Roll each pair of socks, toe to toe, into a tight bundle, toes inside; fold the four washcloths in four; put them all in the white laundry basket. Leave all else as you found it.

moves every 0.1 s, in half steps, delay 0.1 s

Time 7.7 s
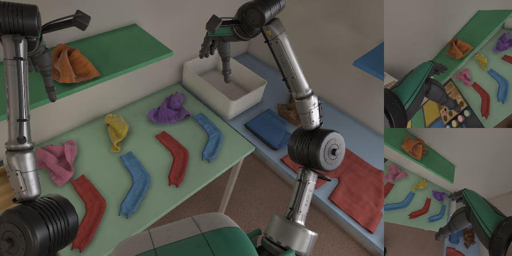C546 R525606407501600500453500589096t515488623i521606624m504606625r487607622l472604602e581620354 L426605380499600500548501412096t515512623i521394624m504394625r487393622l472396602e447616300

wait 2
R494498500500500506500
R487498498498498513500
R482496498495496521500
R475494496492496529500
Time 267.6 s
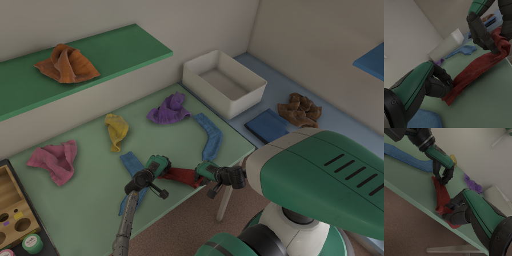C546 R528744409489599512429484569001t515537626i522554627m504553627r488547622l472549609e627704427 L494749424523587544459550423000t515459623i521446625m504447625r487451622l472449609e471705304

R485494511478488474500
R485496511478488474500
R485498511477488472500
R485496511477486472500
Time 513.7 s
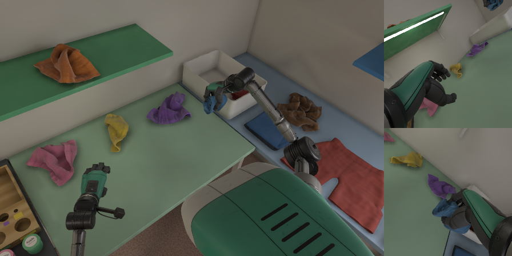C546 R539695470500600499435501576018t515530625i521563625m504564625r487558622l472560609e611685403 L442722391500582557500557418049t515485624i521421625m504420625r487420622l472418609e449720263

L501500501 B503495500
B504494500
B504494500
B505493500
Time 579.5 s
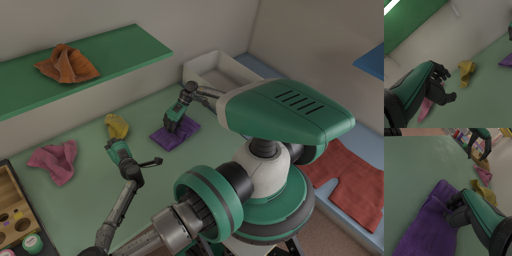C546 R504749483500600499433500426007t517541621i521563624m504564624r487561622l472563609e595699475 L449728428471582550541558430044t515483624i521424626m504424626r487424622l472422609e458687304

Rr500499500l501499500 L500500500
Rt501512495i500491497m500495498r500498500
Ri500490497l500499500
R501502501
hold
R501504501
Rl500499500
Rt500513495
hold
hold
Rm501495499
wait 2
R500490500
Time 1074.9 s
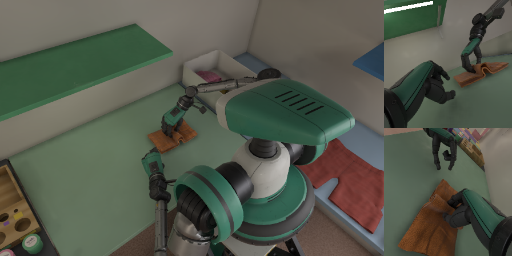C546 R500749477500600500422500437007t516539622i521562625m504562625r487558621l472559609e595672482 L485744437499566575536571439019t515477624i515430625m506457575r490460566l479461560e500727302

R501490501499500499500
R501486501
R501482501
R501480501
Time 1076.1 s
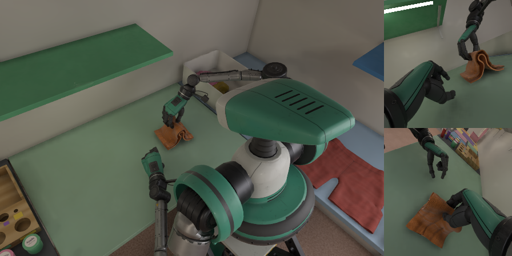C546 R501733477500600499422500437007t517539622i521562625m504562625r487557621l472559609e598666483 L485743437499566575536571439019t515477624i515430625m506457575r490460566l479461560e500727302

R504462504
R507464504
R508464506500502500500
R507464507
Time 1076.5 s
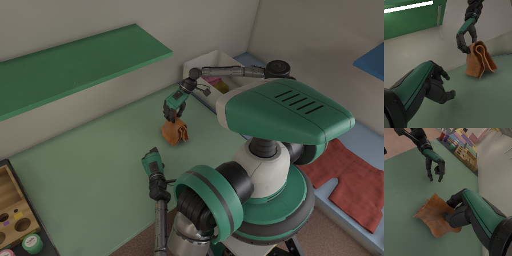C546 R502725478500600499422500438007t517539622i521562625m504562625r487557621l472559609e600663483 L485744437499566575536571439019t515477624i515430625m506457575r490460566l479461560e500727302

R507464507500502500500e510480499
R507466507
R508466506500502500500
R508464506500504500500
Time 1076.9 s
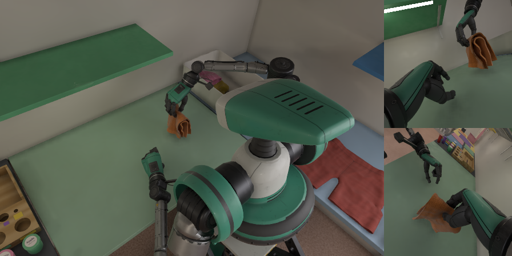C546 R504718480500600500421500439007t517539622i521562625m504562625r487557621l472559609e602660483 L485744437499566575536570439019t515477624i515430625m506457575r490460566l479461560e500727302

R508464506
R507466507501502499500
R505476506
hold
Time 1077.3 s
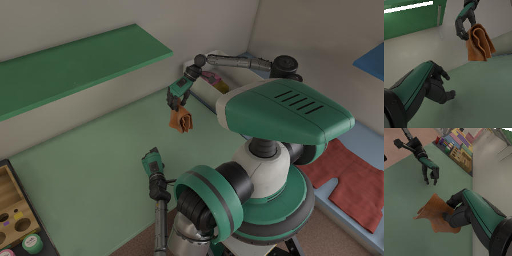C546 R505710482500600500420500441007t516539622i521562625m504562625r487557621l472559609e604657483 L485744437499566575536571439019t515477624i515430625m506457575r490460566l479461560e500727302

R500498500
hold
hold
hold
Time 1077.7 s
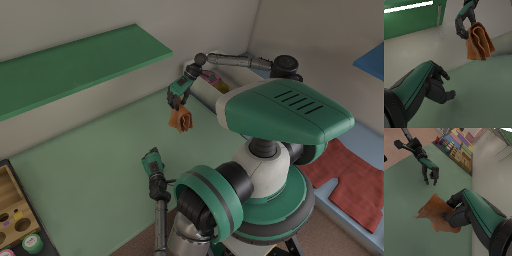C546 R505710482500600500420500441007t516539622i521562625m504562625r487557621l472559609e604657483 L485744437499566575536570439019t515477624i515430625m506457575r490460566l479461560e500727302

hold
hold
hold
hold
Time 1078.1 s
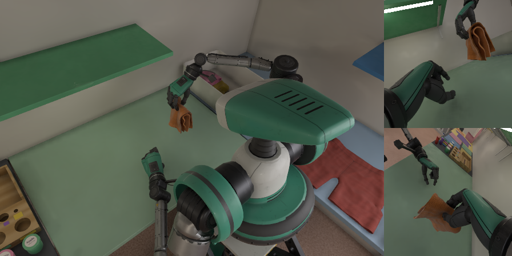C546 R505710482500600500420500441007t516539622i521562625m504562625r487557621l472559609e604657483 L485744437499566575536571439019t515477624i515430625m506457575r490460566l479461560e500727302

hold
hold
hold
R514482512497506503500 L499490501499502499500t500501500i500499500
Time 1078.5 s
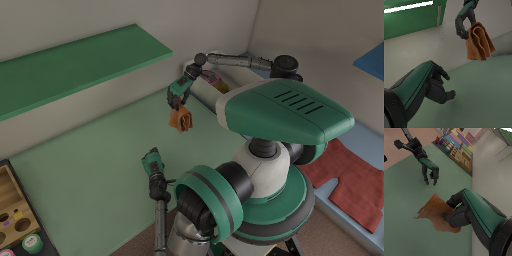C546 R505710482500600500420500441007t516539622i521562625m504562625r487557621l472559609e604657483 L485744437499566575536571439019t515477624i515430625m506457575r490460566l479461560e500727302

R529464525497512506500e535488497 L499480501
R536456530497514506500 L499474501497502497500
R536458527497512506500 L499474499496502498500t500502500i499498500
R534460528497512503500 L499474499496502498500
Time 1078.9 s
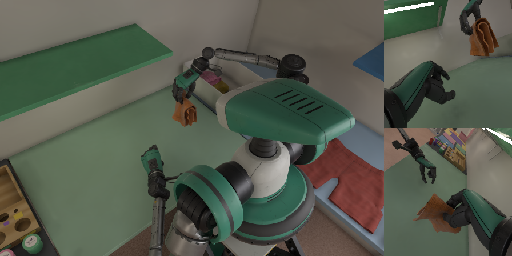C546 R511703487497600498415496447007t516539622i521562625m504562625r487557621l472559609e610655482 L485739437501567574536569437020t515478624i515429625m506457575r490460566l479461560e495725302

R533460529497514503500 L497476500496502498500t500502500i500498500
R534460528497514506500 L496476501496502498500
R534460528497512506500 L499476501496502498500t500502500i500498500
R534464531497512506500 L500474500496502498500i500499500
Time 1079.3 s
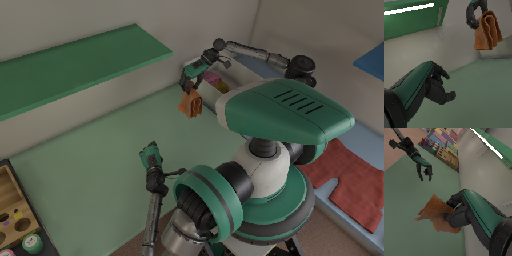C546 R518695493493600496411492456007t515540622i521562625m504562625r487557621l472559609e619655481 L484734437503569572536567435023t515480624i515427625m506457575r490460566l479461560e487721302

R533468532498514504500e533494491 L499474501496502498500i500499500
R533472532498518504500e537496490 L497472503494504497500
R534476534498520507500e539502489 L497472503494506497500t500501500i500499500
R534482537500522508500e539508489 L498474504496506498500i500499500
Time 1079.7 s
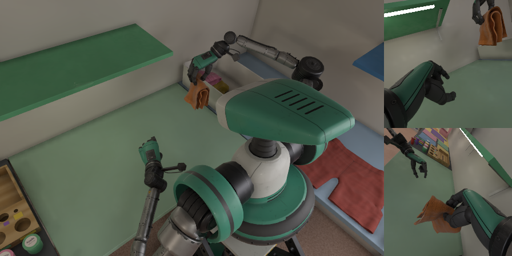C546 R525688500488599496406488467007t515540622i521562625m504562625r487557621l472559609e626654479 L484729438506572570536563432025t515481624i515425625m506457575r490460566l479461560e479716303

R534486539500522508500e537508487 L500472503496506498500t501502500i500498500
R533490541498524507500i499489497e534510487 L500472503494506497500
R531490539498524507500e532506487 L498472504494506497500t500502500i500498500e479482506
R531490539500522508500 L498474504496506498500e466474513
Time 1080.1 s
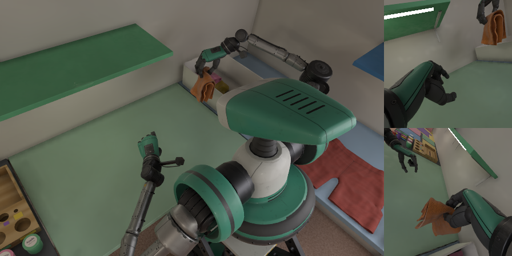C546 R532685508482598498403482483007t514540622i521561625m504562625r487557621l472559609e634656476 L483723438510574567534560428027t515482624i515424625m506457575r490460566l479461560e471710305

R533488538501522507500m500494498 L498472504496506498500t500502500e460464513
R533490538501522507500i499489496r500499500 L498474504494504497500t500501500e466466513
R531486539500522508500 L500470506496504498500t500502500i500499500
R533490538500522508500 L498472504496506498500t500501500
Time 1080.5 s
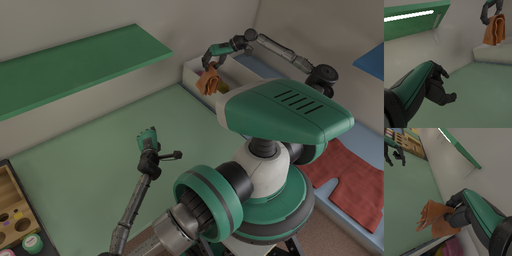C546 R538683517476597501403476499007t513540622i521561625m504562625r487557621l472559609e640658473 L483718439514576564532557425029t515484624i515423625m506457575r490460566l479461560e464704308

R531490539500524508500 L498472504494506497500t500502500i500498500
R528492542500524508500 L498474504494506497500t500501500
R525494545500522508500 L501474504496506498500t500501500
R521496546501524507500 L500474506496506498500t500501500i500499500
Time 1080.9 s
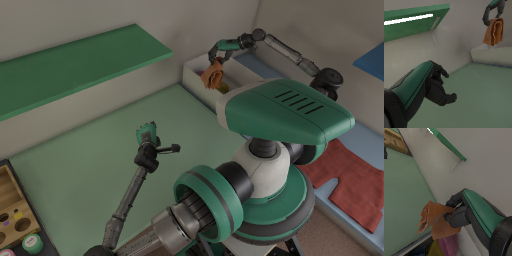C546 R544681526470595505406470516006t513540622i521561625m504562625r487557622l472559609e644660471 L483712440518578560530554421032t515486624i515421625m506457575r490460566l479461560e460698310

R518500549504526507500 L500474506496506498500i500499500
R512502551504526507500 L498476504494506497500t500501500
R511504553504526507500 L500476506494506497500t500501500i500499500
R509506554505526509500 L500476506494506500500t500501500i500499500
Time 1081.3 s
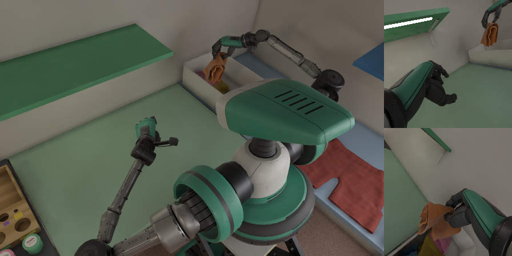C546 R548681537466593513412464532006t513540622i521561625m504563625r487557622l472559609e646661470 L483707441521580556528550418033t515486624i515420625m506457575r490460566l479461560e457694313

R508506555505528509500 L500476506494506500500t500502500i500498500
R508506555505528509500e496494504 L500474506496506498500
R507506554505526509500t505515495l500499500e496494504 L500476506496506498500
R504508551505526509500e493496507 L501476504496506498500
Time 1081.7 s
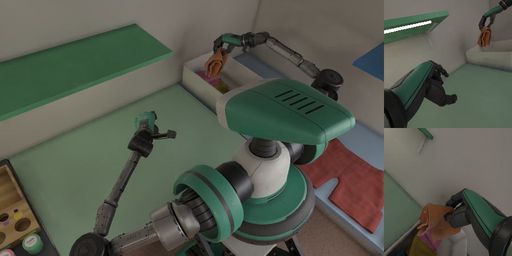C546 R549682550464590523423457547006t512540622i521560625m504563625r487557622l472559609e645661470 L483702442524582552524547415035t515488624i515418625m506457575r490460566l479461560e454691316

R501514548504526507500e490498510 L501480504493506498500t500501500i500499500
R496512545504522507500m500493497r500498500 L500480506
R493514542505516506500t505515494i500489496 L501482504497502500500
R490518539507512504500 L500482503499504499500
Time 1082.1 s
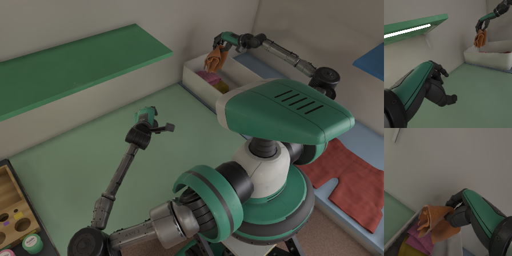C546 R549685560463588531434452558006t512541622i521561625m504563626r487557622l472558609e642660472 L483698443527583548522544413036t515489624i515418625m506457575r490460566l479461560e453690319

R487520536507512504500 L500482503499504499500t500501500
R485524533505512506500 L501484504497502500500
R486524535505512506500 L501484504497502500500i500499500
R487524536505514506500 L500486503
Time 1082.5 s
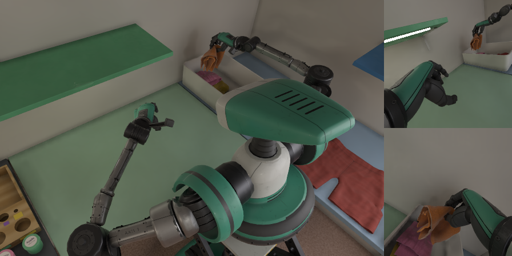C546 R546690568463585538441447561006t512541622i522560625m504563626r487557622l472558609e637660475 L483694444528584546520542412037t515489624i515417625m506457575r490460566l479461560e452690322

R486520532507512504500 L500486503499502499500
R491512519 L500490500
R498504507501504501500
hold
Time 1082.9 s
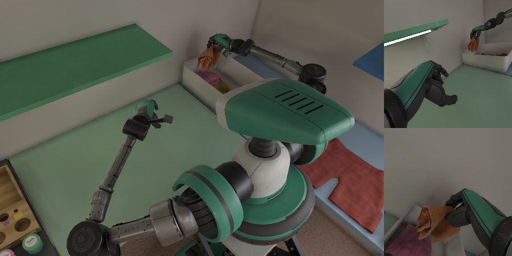C546 R543693574463583543446444563005t512541622i522560625m504563626r487557622l472558609e632661477 L483692445529584545520541411038t515490624i515417625m506457575r490460566l479461560e451689324

R501498499
hold
hold
hold
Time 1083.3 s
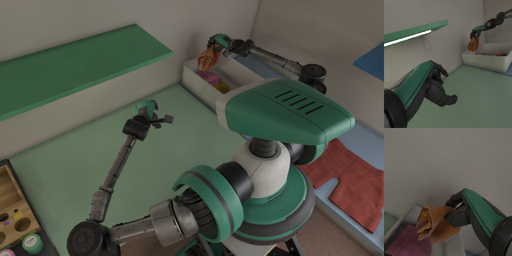C546 R543693574463583543447444563005t512541622i522560625m504563626r487557622l472558609e632661477 L483692444529584545520541411038t515490624i515417625m506457575r490460566l479461560e451689324

R500498500
hold
hold
hold
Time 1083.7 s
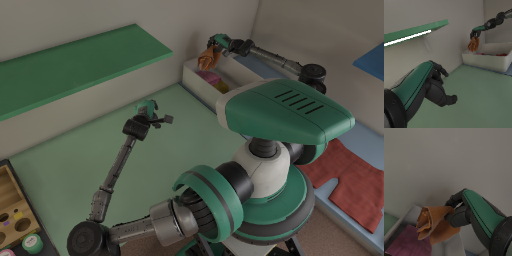C546 R543693574463583543447444563005t512541622i522560625m504563626r487557622l472558609e632661477 L483692444529584545520541411038t515490624i515417625m506457575r490460566l479461560e451689324

hold
hold
hold
hold
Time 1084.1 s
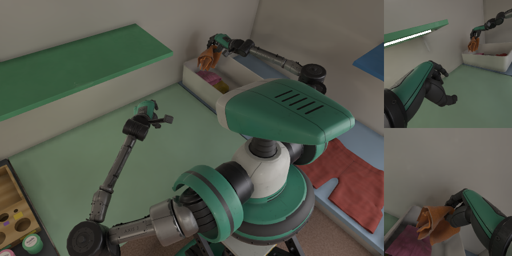C546 R543693574463583543447444563005t512541622i522560625m504563626r487557622l472558609e632661477 L483692444529584545520541411038t515490624i515417625m506457575r490460566l479461560e451689324

hold
hold
hold
hold
hold
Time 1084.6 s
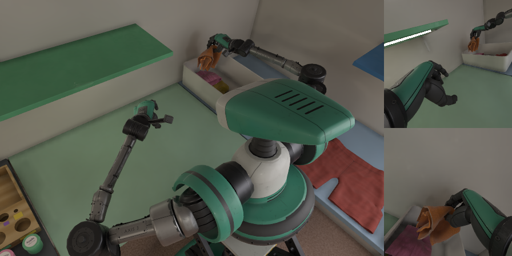C546 R543693574463583543447444563005t512541622i522560625m504563626r487557622l472558609e632661477 L483692444529584545520541411038t515490624i515417625m506457575r490460566l479461560e451689324

R497502506494500497500
R493506510489498494500e474480508
R490506512488498492500e469484510
R488504511489500491500e469492510 L500500500
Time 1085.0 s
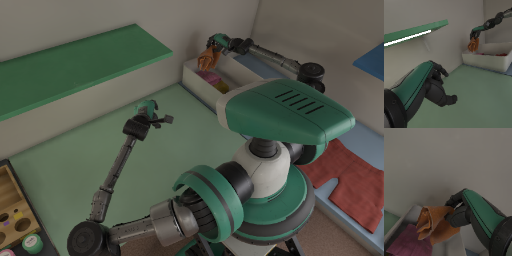C546 R543694575465585539445447565005t512541622i522560625m504563626r487557622l472558609e629659478 L483692444529584545520541411038t515490624i515417625m506457575r490460566l479461560e451689324

R490512510488500490500e467500512
R488504511488498492500e466500510
R491508511488498492500e463500510
R490506510488500492500
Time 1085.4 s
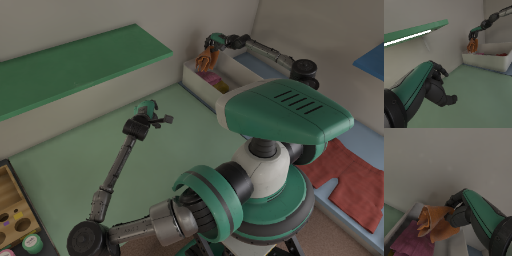C546 R540696577470590531442457569006t512541622i522560625m504563625r487556622l472558609e622658480 L483692445529584545520541411038t515490624i515417625m506457575r490460566l479461560e451689324

R490508510488500492500
R490512510488500492500m500493498
R493512510488500492500
R491512508488498492500
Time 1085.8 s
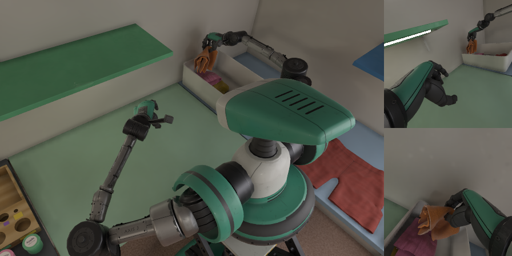C546 R538698579476594522439467572006t512540622i522560625m504562625r487556622l472558609e613659482 L483692444529584545520541411038t515490624i515417625m506457575r490460566l479461560e451689324

R491512508486498491500l500499500
R493512507488500492500
R494506503493500496500
hold
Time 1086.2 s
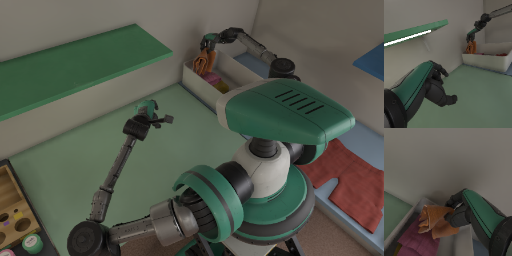C546 R537702580481597512437478574006t512540623i522560625m504562625r487556622l472557609e602661483 L483692445529584545520541411038t515490624i515417625m506457575r490460566l479461560e451689324

hold
R503500500
hold
hold
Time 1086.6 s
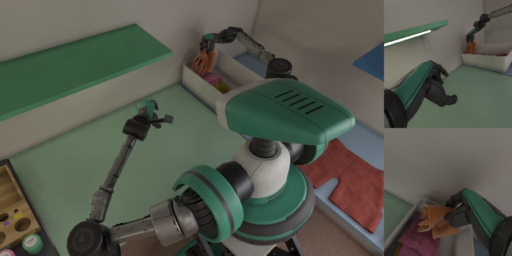C546 R537702580482598512437479574006t513540623i522560625m504562625r487556622l472557609e600661483 L484692445529584545520541411038t515490624i515417625m506457575r490460566l479461560e451689324

hold
hold
hold
R500498500497500500500
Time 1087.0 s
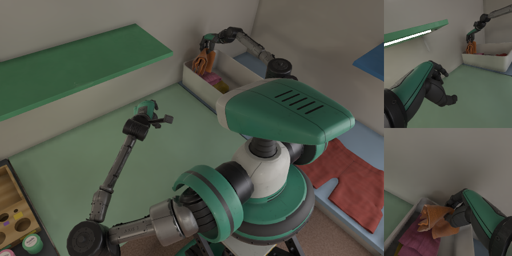C546 R537702580482598512437479574006t513540623i522560625m504562625r487556622l472557609e600661483 L483692445529584545520541411038t515490624i515417625m506457575r490460566l479461560e451689324

hold
R499500499500500500500
hold
hold
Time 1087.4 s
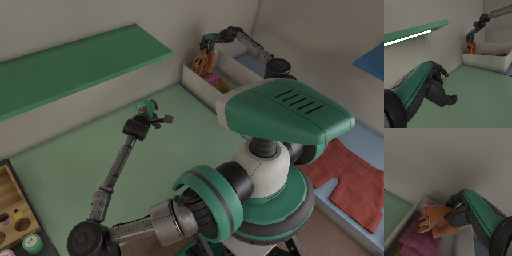C546 R536702580482598511436480575006t513540623i522560625m504562625r487556622l472557609e599661483 L483692445529584545520541411038t515490624i515417625m506457575r490460566l479461560e451689324

hold
hold
R500498500
hold
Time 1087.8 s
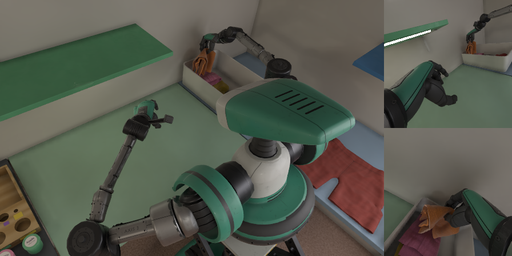C546 R537702580482598511436480574006t513540623i522560625m504562625r487556622l472557609e599661483 L483692445529584545520541411038t515490624i515417625m506457575r490460566l479461560e451689324

hold
hold
hold
hold
